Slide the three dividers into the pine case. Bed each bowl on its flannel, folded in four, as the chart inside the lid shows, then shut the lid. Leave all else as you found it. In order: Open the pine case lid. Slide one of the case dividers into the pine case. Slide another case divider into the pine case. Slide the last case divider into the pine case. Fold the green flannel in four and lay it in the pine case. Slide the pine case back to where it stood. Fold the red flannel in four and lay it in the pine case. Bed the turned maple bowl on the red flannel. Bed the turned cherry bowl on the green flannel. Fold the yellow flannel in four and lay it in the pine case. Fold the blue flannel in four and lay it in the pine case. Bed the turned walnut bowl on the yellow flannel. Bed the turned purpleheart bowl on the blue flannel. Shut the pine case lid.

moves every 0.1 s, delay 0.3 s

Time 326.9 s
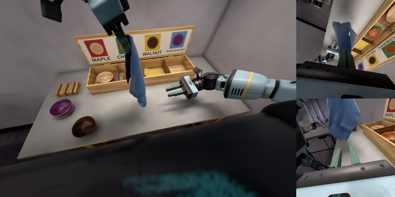C556 R524595327404517479479500598025e627555288 L485536320527594521452495587002e405500273 E488555

R497495502 L497502506504485499500
R498495502 L497502505503485500500
R498496502 L497503505503485500500
R498496502 L497502506504485499500
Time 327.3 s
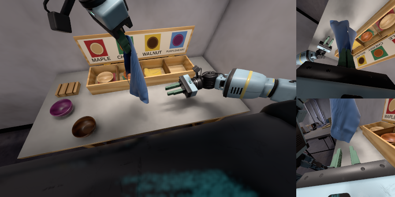C556 R523593328403516479479500598025e627555289 L483537323522592531433491574002e404497271 E488555

R498496501500500501500 L497502506503485499500
R497496501 L497502505503486499500e506490496
R497496501 L496502505504486499500
R498496502 L496502505504485499500
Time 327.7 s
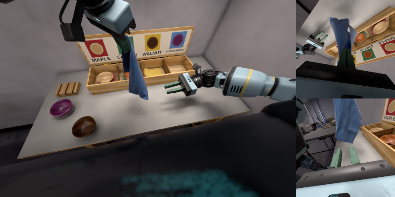C556 R522591329403516479479500598025e626554289 L482538326515590540418489556002e405494270 E488555

R498496502 L496503506503485500500
R498496502 L497502506503485500500
R498496501499500501500 L496502505503485499500
R497496501 L496502504504485499500
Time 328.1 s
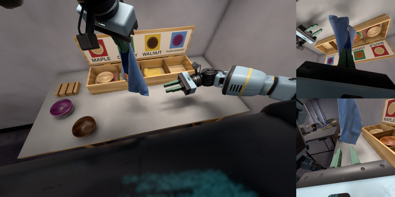C556 R521590329403515479479500598025e626554290 L480539328507588547407488536002e408491269 E488555

R497496502 L496502504504485499500
R497496502 L496502505503485499500e511493499
R498496502e499497502 L496503505503486499500
R498495502e499496502 L496502505503486500500
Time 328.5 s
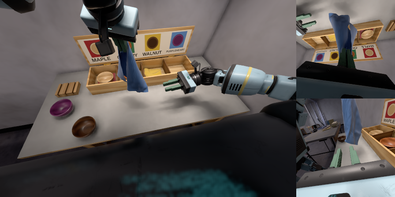C556 R520588330403514479479500598025e625554291 L479540330496585552402488513002e412488269 E488555

R497495502e499497502 L496502504503485500500
R497496501500500501500e499498502 L496503504503485499500
R498496501 L497502504504485499500
R498496502 L496501504504485499500
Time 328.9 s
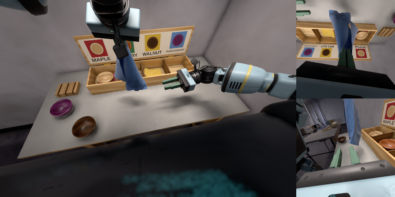C556 R519586331403514479479500598025e625553292 L477541332485583553401489490002e417486269 E488555

R498496502 L496502504503485499500
R497496502 L496502504503485499500
R497496502 L496503503503485500500
R498496502 L496503503504486500500
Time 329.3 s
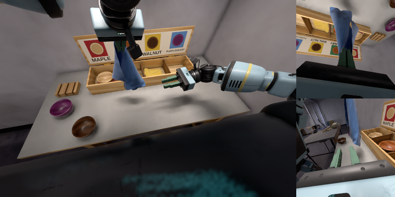C556 R517584331403513479479500598025e624552292 L475542334474581553406492467002e422485270 E488555

R498496502500500501500 L497502503504486499500
R498496501 L496502504503485499500e514499502
R498496501 L496502504503485499500
R497496502 L497502503504486499500
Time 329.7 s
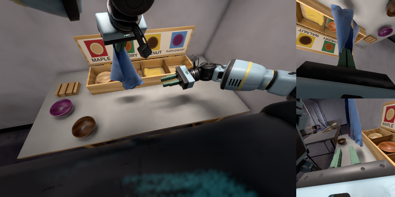C556 R516582332403513479479500598025e624552293 L474543335464578550415495447002e427485271 E488555

R498497502 L497503502503488499500
R499497501 L498501501502492500500
R499499500 L499500501501496500500
hold
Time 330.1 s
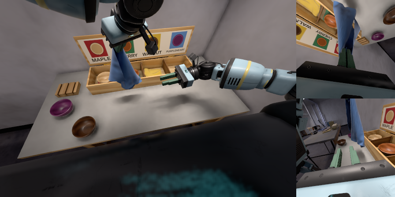C556 R515581333403512479479500598025e623551294 L472545337454577545429499429002e433485273 E488555

hold
R500500500
hold
hold
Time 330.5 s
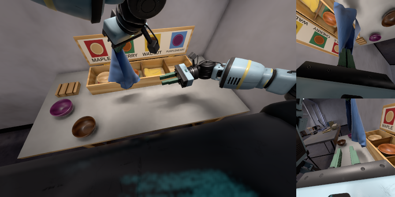C556 R515580333403512479479500598025e623551294 L471545337452576543433500426002e435486274 E488555

hold
hold
hold
hold
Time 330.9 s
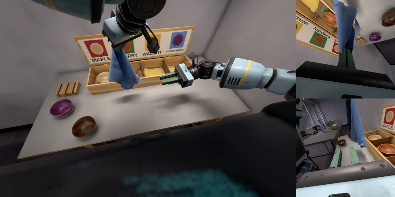C556 R515580333403512479479500598025e623551294 L472545337452576543433500426002e435486274 E488555

hold
hold
hold
hold
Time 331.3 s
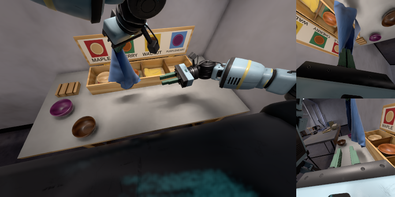C556 R515580333403512479479500598025e623551294 L472545337452576543433500426002e435486274 E488555

hold
hold
hold
hold
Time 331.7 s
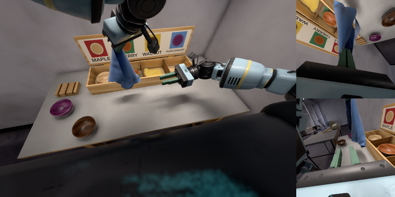C556 R515580333403512479479500598025e623551294 L472545337452576543433500426002e435486274 E488555

hold
hold
hold
hold
hold
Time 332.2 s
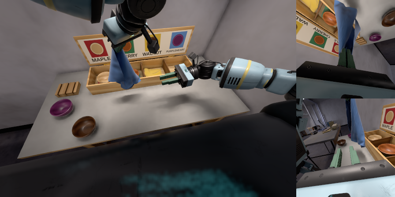C556 R515580333403512479479500598025e623551294 L471545337452576543433500426002e435486274 E488555

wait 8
R492498498500504501500
R482496497500508502497
R471495494500511502500
R463493493500514502500
R460493494500515503500
R460494496500515503500
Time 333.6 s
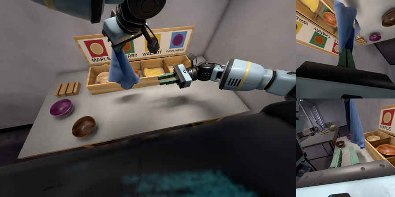C556 R511579332402511485485500599022e623552294 L471545337452576543433500426002e435486274 E488555

R459498498500509501500
R458500500500503500497
R465501503500501500500
R475502502
